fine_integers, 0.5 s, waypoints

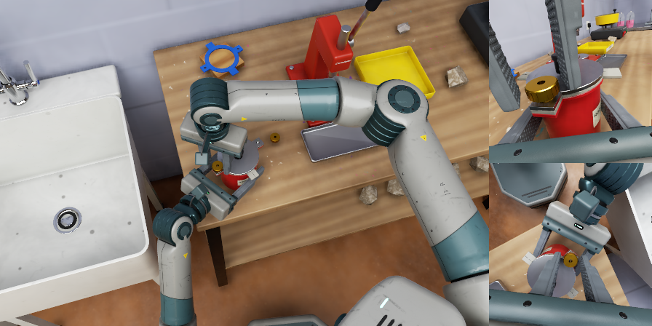R 531 182 126, 0 0 -100, 42 91 0, 37. L 577 116 43, 69 -67 -25, -70 -72 0, 89. Base. Camera 75 168 1055, 44 -5 -90, -9 -100 1
53102,18187,12575,6751,30671,-71,3749,57679,11590,4285,20187,-8185,15571,8876,0,0,0

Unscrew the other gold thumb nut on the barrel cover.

53124,18244,12559,23376,20933,-41,3749,57676,11579,4289,20229,-8181,15513,7883,-3,6,0
